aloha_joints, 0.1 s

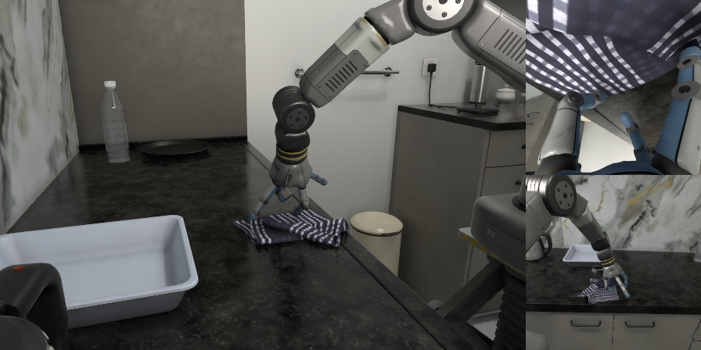R joints 27 48 86 -32 46 64, 392 -290 841, -10 -38 -92, 38 -87 32, 33, tips 0 -23 123, 96 0 108, 0 24 123, -96 0 109. Torso joints 184. Camera 636 452 1134, -23 -93 -28, -97 25 -1
[0.477, 0.836, 1.500, -0.565, 0.801, 1.125, 0.26, 0.000, -0.023, 0.123, 0.096, 0.000, 0.108, 0.000, 0.024, 0.123, -0.096, 0.000, 0.109, 0.184]

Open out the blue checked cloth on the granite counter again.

[0.483, 0.830, 1.527, -0.592, 0.728, 0.999, 0.28, 0.000, -0.024, 0.123, 0.095, 0.000, 0.109, 0.000, 0.024, 0.123, -0.096, 0.000, 0.109, 0.184]
